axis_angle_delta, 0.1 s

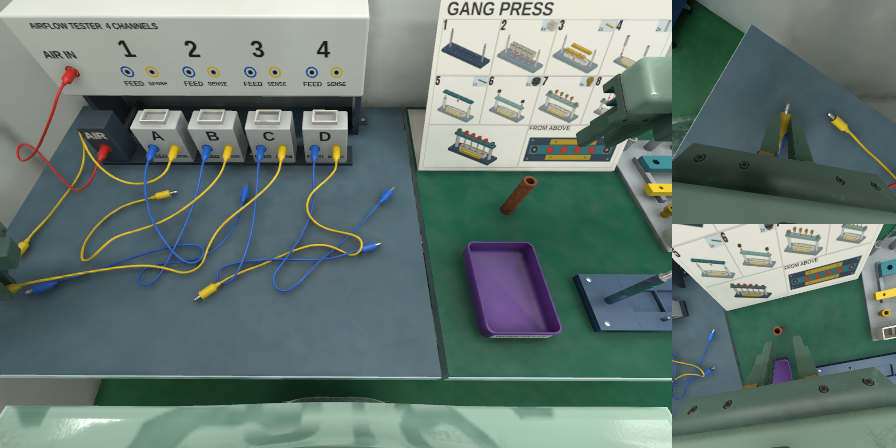R 466 -344 211, 34 0 -94, 0 -100 0, 26. L 319 508 42, -11 32 -94, 94 33 0, 12. Base. Head 0 59. Camera 154 0 507, 51 0 -86, 0 -100 0

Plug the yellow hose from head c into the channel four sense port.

right position: 0.0 0.0 0.0
left position: 1.7 0.0 4.9; rotation: 0.00 0.06 -1.00 7.5; gripper: 0.0
base: 0.0 0.0 0.0
